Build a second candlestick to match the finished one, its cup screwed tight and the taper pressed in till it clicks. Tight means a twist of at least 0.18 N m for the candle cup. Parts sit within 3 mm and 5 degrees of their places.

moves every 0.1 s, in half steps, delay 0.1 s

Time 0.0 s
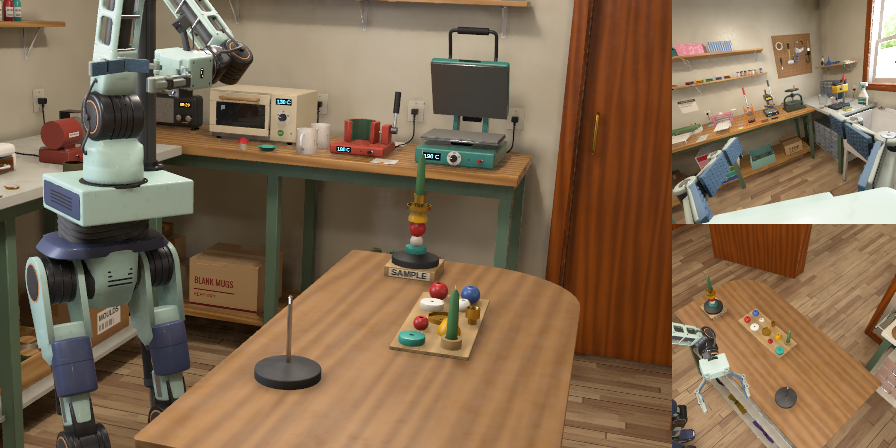C513 R408531640440507421420489560138e394473734

hold
B502500504
B507501514
B515502529
B523503543
B528504555
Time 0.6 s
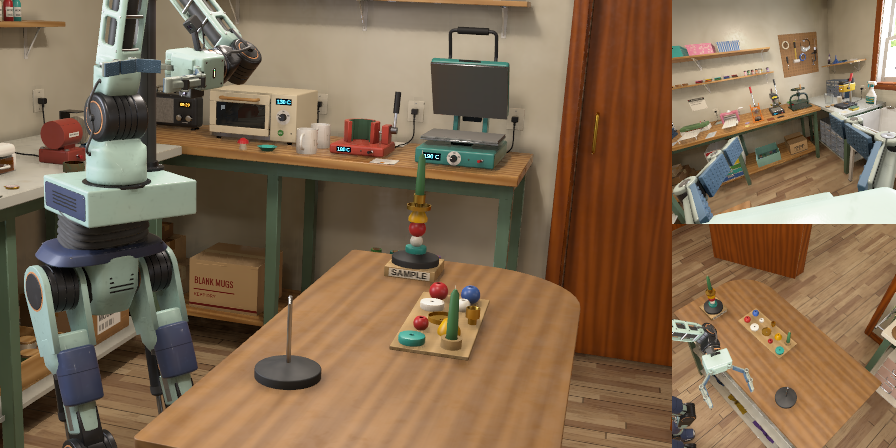C513 R421531639446507416416489553138e399473731

B532505564
B535505569
B538506573
B537506572
B535506570
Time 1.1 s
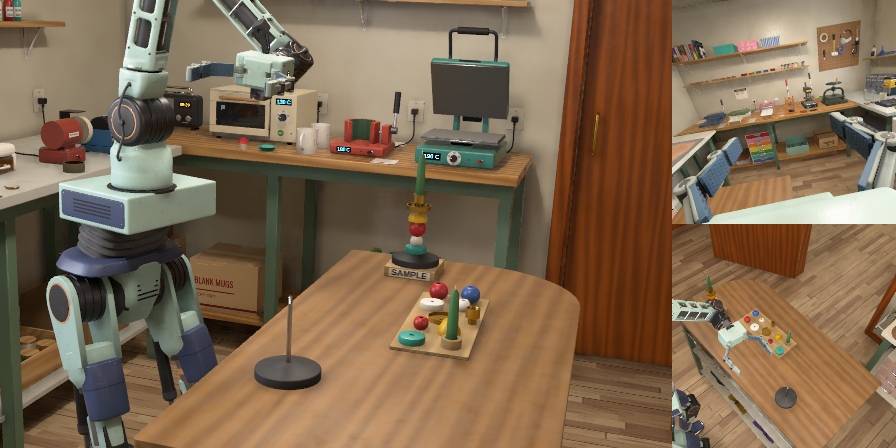C513 R463531641469507405405489530138e418473725

B533505566
B528504555
B523503545
B516502532
B509501518
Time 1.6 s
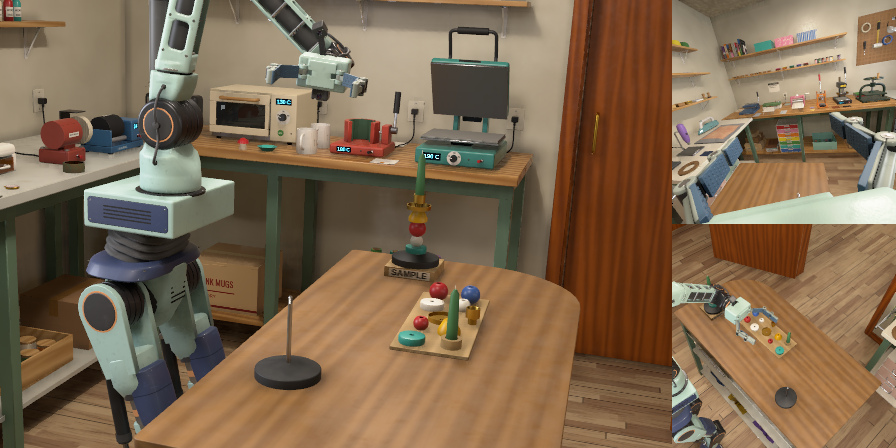C513 R494531651488507401401489511138e434473724

hold
hold
hold
hold
hold
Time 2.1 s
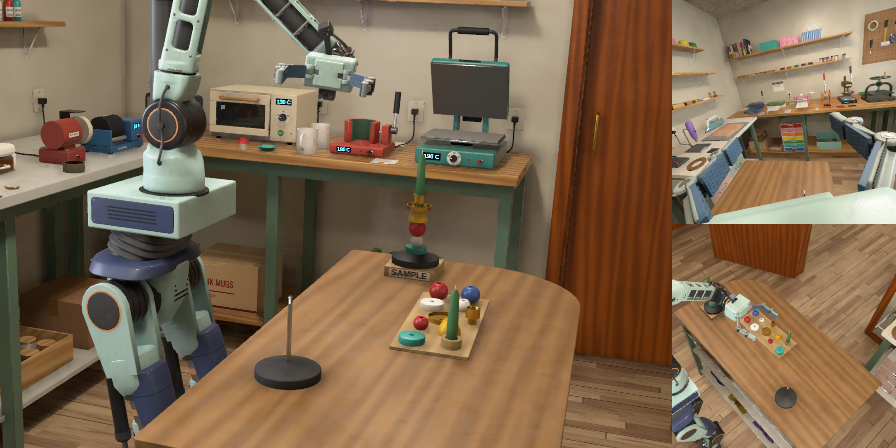C513 R495531652490507401401489510138e434473724

E493501
E471504
E438508
E406512
E387514
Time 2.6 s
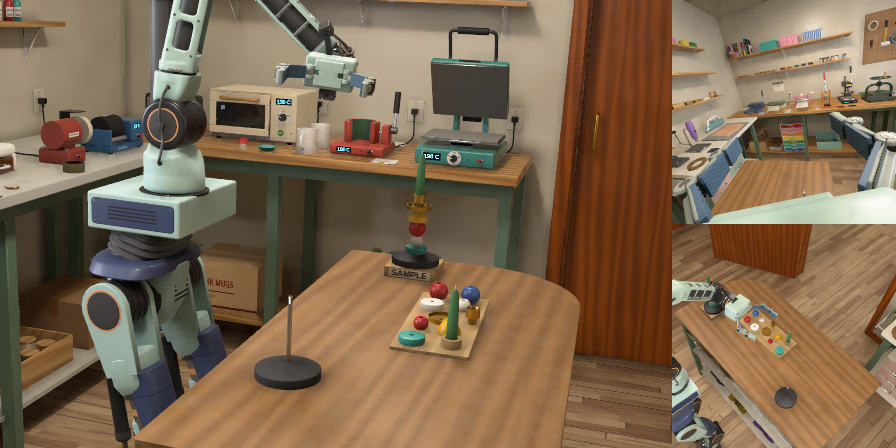C513 R495531652490507401401489510138e434473724

E387514
E406512
E439508
hold
hold
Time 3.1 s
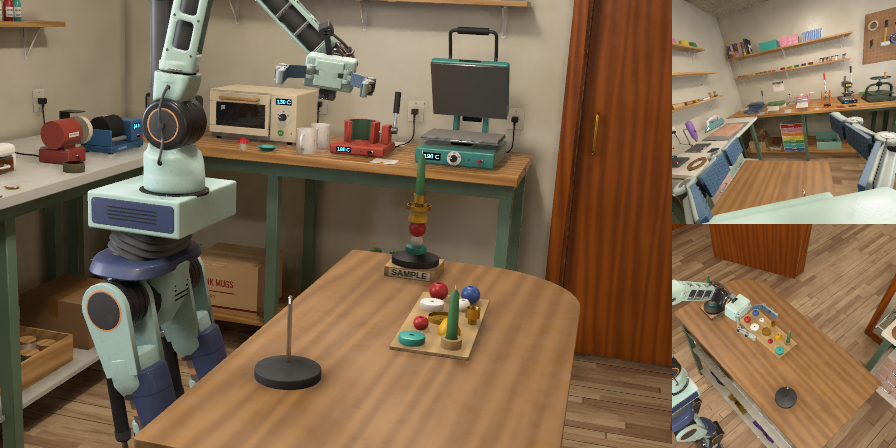C513 R495531652490507401401489510138e434473724

hold
hold
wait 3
R506506497501498501500
R521522493506494506500
R544548485514488512500
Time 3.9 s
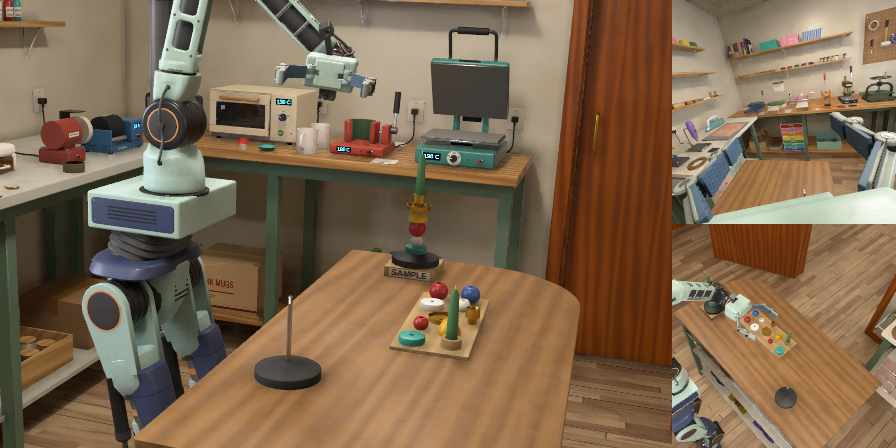C513 R496532651491508401401488508138e435473724

R568576481521480519500e539510474
R585602479529474525500e546514461
R597630479538466527500e552520450
R605652487543460528500e550524440
R605662499546456525500e545530429
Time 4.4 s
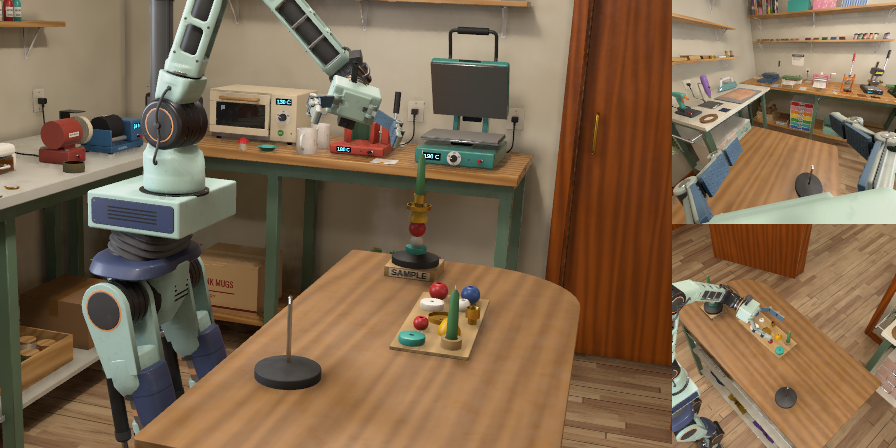C513 R517559646508532406407469481138e449478712

R602664513551452521500e537534417
R594656526554450515500e523538411
R586634537552450508500e509540408
R580608545550452499500e499540409
R567576543541460494500e490536421
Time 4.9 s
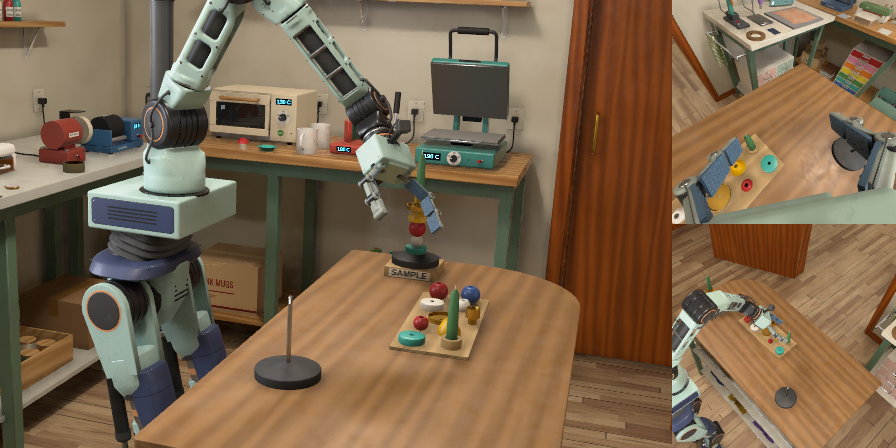C513 R543599652534572439430476433138e457489689

R555552539534466489500e486534430
R543532530527472488500e482528445
R528514520517482492500e485518464
R515504510509490494500e490510479
hold
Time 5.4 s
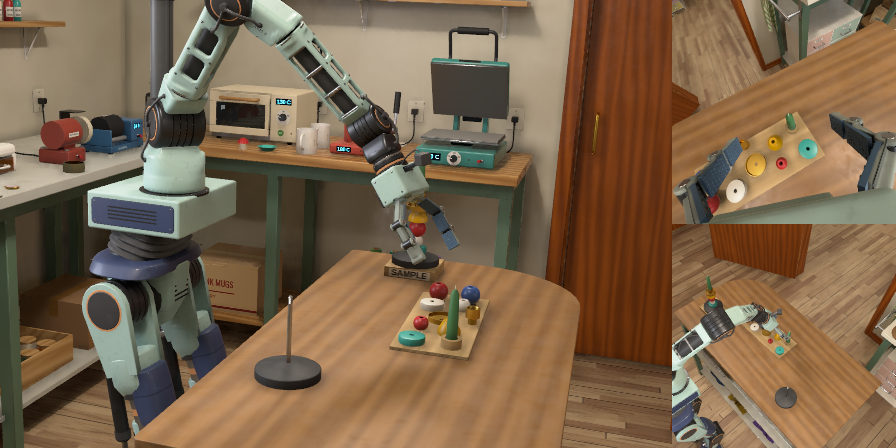C513 R554609660550580467447498415138e455495677

R500500500
hold
hold
R494510497501498501460
R489522494501494501460
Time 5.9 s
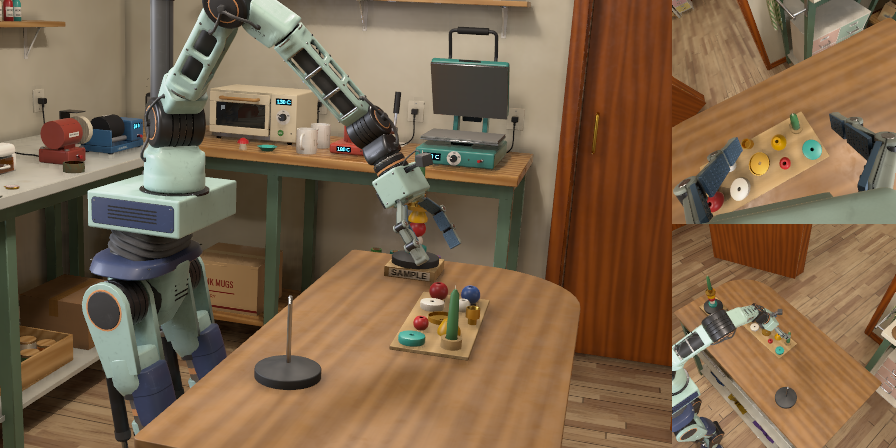C513 R555609661552580469449500414138e454496676

R479542490503490503460
R472558485503488506460
R466566483503486506460
R463570482503484506468
R469560485503486506500e488538459
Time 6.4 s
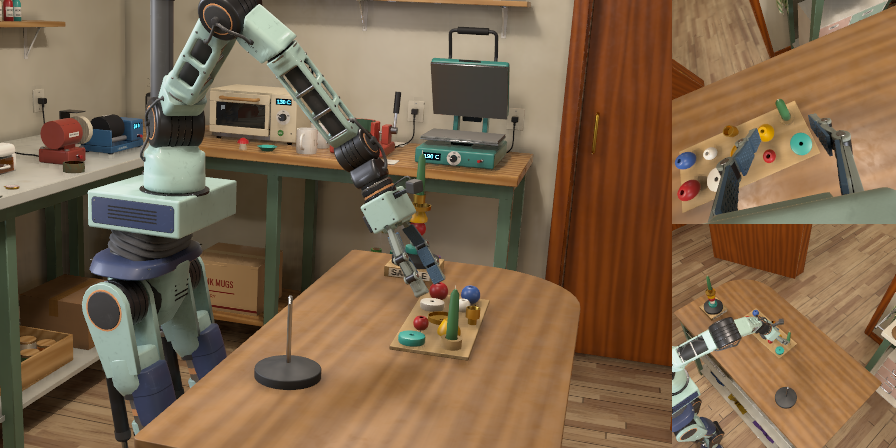C513 R547625657551583478460500408070e453503667

R475548488501490504500e491532467
R483532491501494501500e495520480
R490520496501496501500e497510489
Re499504496
hold
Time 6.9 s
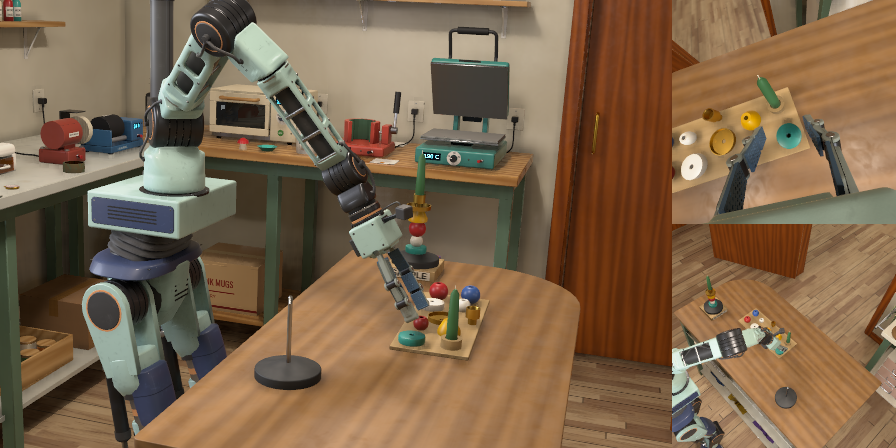C513 R543633655550584482466500406068e451508662

hold
R500500500
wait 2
R499514501
R499530501
R500544500
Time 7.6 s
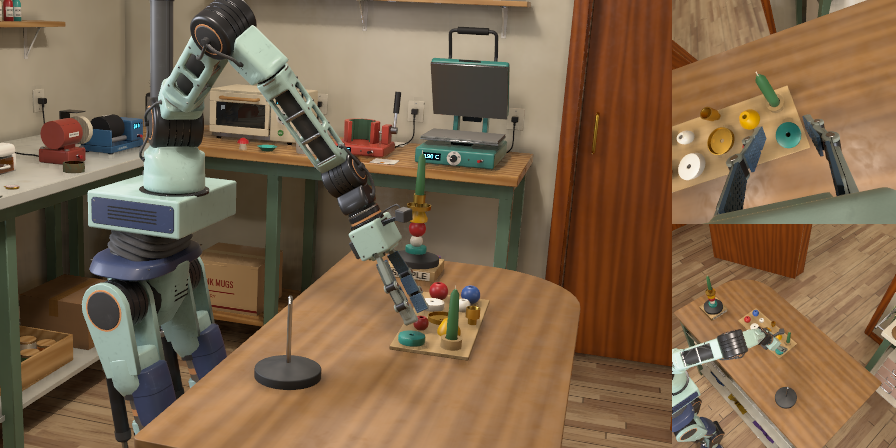C513 R543636655550584482465500406068e452511660

R500550500
R499540501
R499526501
R500512500
R500504500
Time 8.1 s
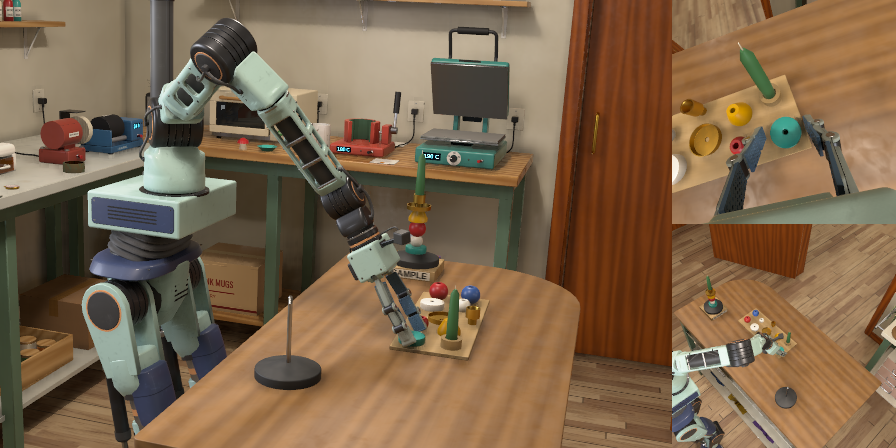C513 R543645655550584482465500406068e453520654

hold
R500500500500500500460
R500500500500500500460
R500500500500500500460
R500500500500500500460
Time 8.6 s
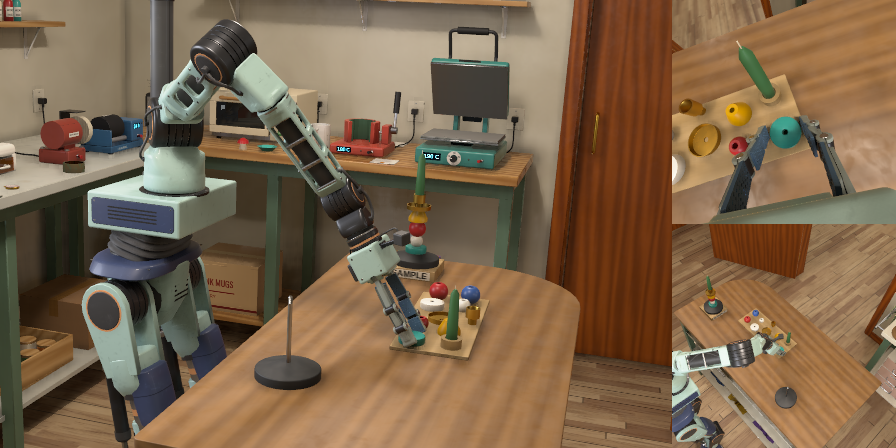C513 R543645655550584482465500406051e453520654

R500500500500500500490
R500500500500500500490
R500500500500500500490
hold
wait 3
R500484500
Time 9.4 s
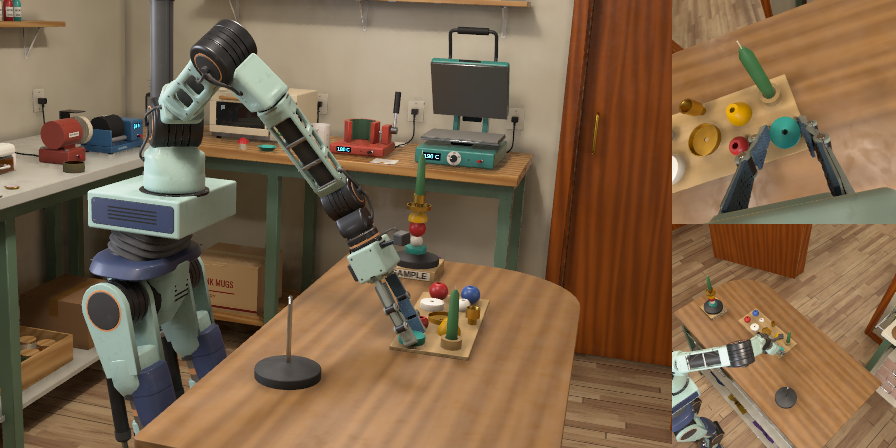C513 R543645655550584482465500406051e453520654

R499464499
R490440496e488442534
R479426490500504500500e475424543
R451430475500516500500e457428539
R424446462501526501500e442440529
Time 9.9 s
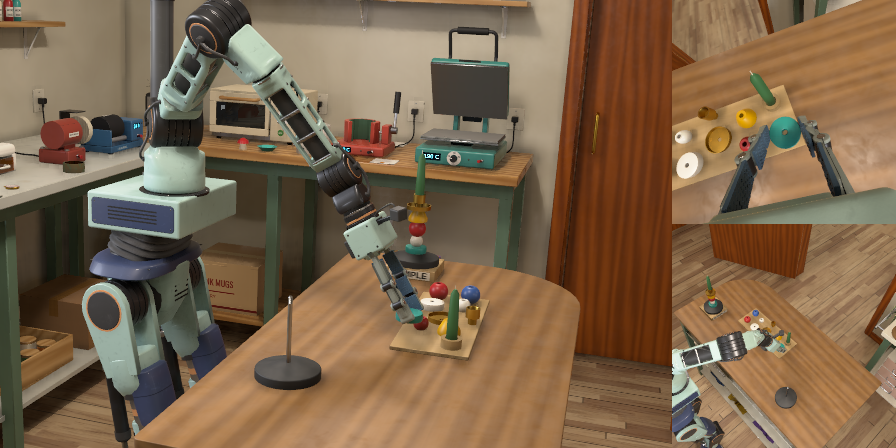C513 R539631653550584480463500407051e449508661

R412458455501528501500e436452523
R406464452500530500500e437454527
R405466453500530500500e443454533
R403464452500530500500e447454540
R406464452501530501500e454456547
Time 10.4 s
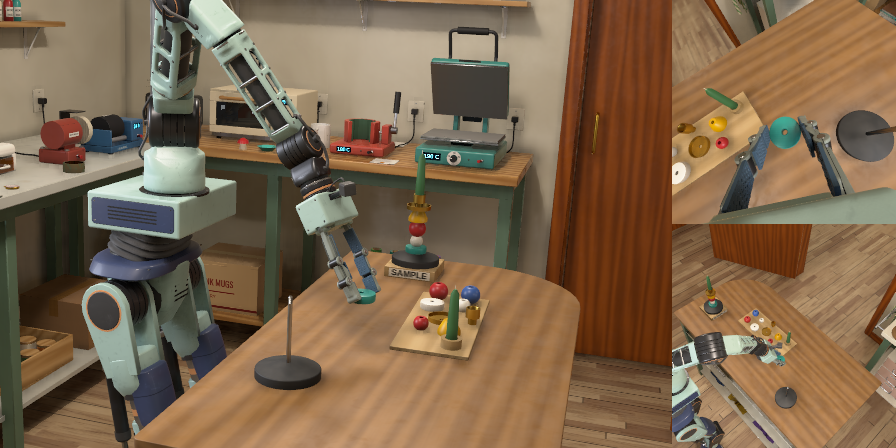C513 R512619639542584466437501423051e429492671

R407464453501530501500e461458555
R406464452499530501500e469458560
R406464455499530501500e476462562
R419470459500526500500e486468555
R434476466500520500500e495476544
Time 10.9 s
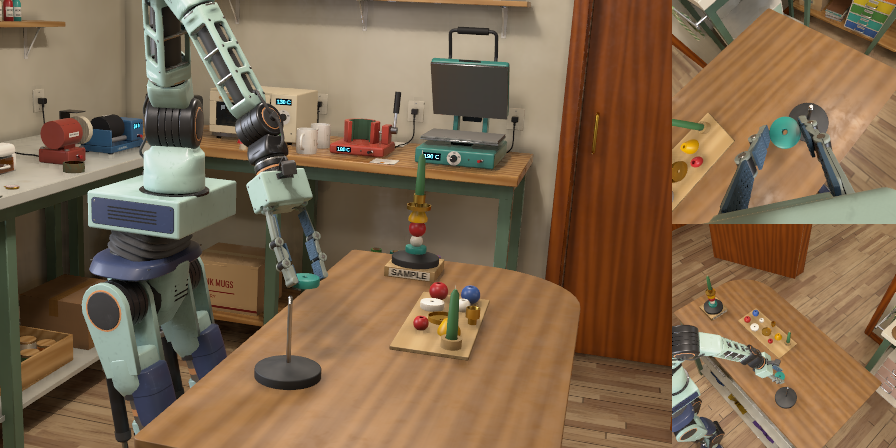C513 R489610628532584457419501441051e421483683

R455484477500514503500e498486530
R473490487500510503500e500492517
R489496494e501496507
Re500498503
hold
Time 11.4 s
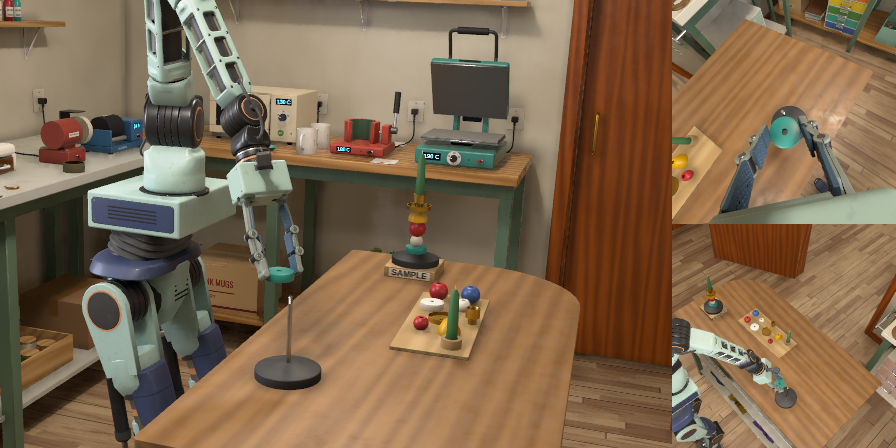C513 R480607624527585454414500449051e420479691

hold
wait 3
R506504489
R513506476
R520510464
R525512459
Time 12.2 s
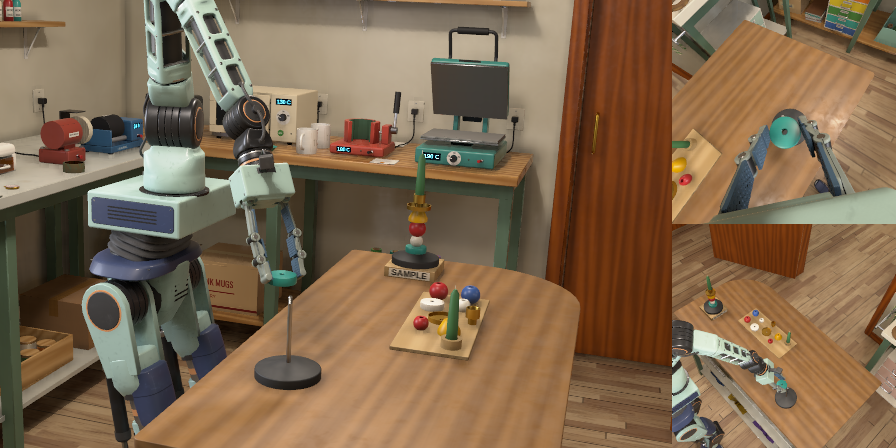C513 R483608619527585454414500449051e421481686

R519510468
R512504480499500499500
R506498492
hold
hold
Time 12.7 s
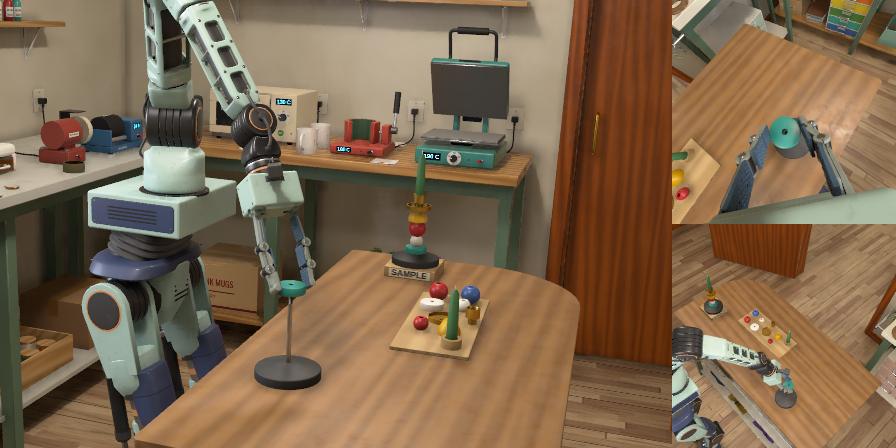C513 R486610614528584454414500449051e422484681

R500500500
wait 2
R500502500
hold
R500506500
R500508500
R500510500
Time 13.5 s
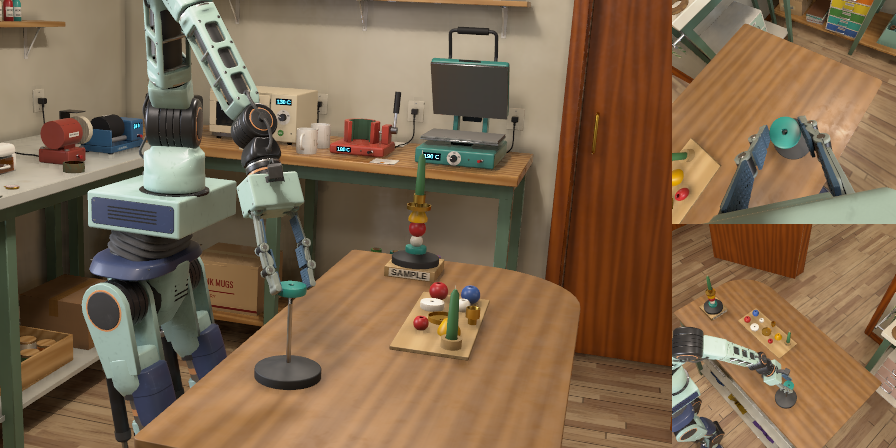C513 R486611614528584454414500449051e422485680

R500510500
R500510500
R500508500
R500506500
hold
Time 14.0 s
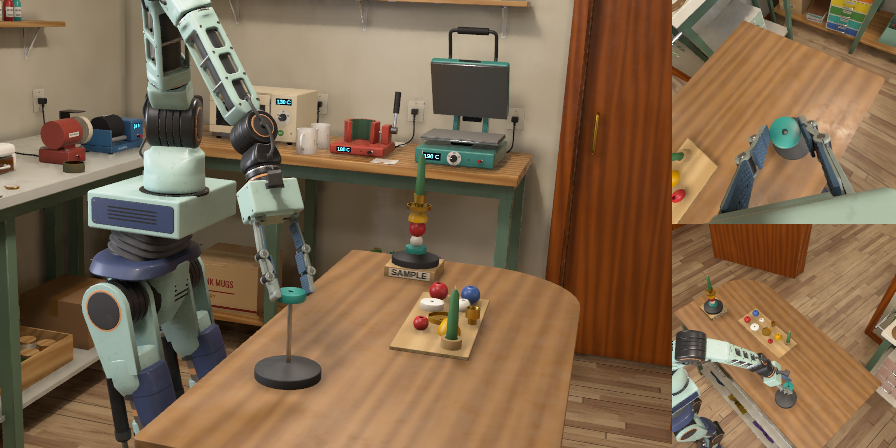C513 R486613614528584454414500449051e421486677

hold
hold
R500514500
R500530500
R500550500
